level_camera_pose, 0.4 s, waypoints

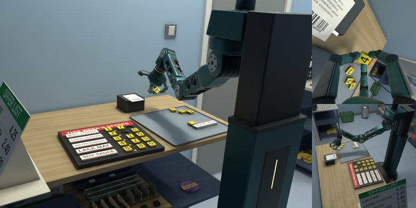R 27 479 1662, 1 77 64, 67 -48 57, 26, tips 0 -19 151, 19 11 152, -21 12 152. Base. Camera 1377, 2 32 95, 100 -5 0
R507620665501577564567452557026t500500500i500500500m500500500 B500500500

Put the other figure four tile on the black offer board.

R490614661471559575513425564012t500506498i487497495m515493493
